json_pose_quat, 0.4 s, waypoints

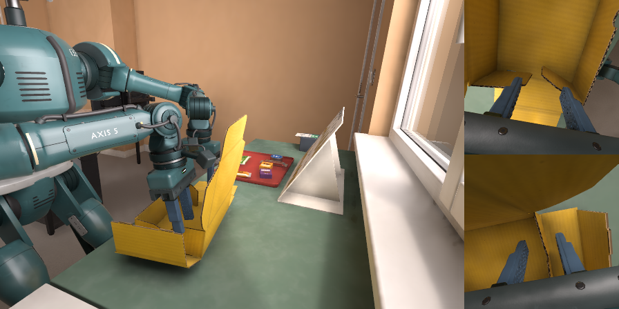R 506 -95 90, 19 2 -98, 6 -100 -1, 40. L 446 123 79, 0 -2 -100, -100 -1 0, 55. Base. Camera 722 -514 380, -26 92 -30, 96 28 3
{"right": {"position": [0.506, -0.095, 0.090], "rotation": [0.008, -0.995, -0.031, -0.094], "gripper": 0.040}, "left": {"position": [0.446, 0.123, 0.079], "rotation": [0.006, 0.711, -0.703, 0.006], "gripper": 0.055}, "base": [0.000, 0.000, 0.000]}

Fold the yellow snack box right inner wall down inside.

{"right": {"position": [0.508, -0.094, 0.062], "rotation": [0.005, -0.996, -0.031, -0.085]}, "left": {"position": [0.445, 0.127, 0.065], "rotation": [0.005, 0.711, -0.703, -0.001], "gripper": 0.058}}
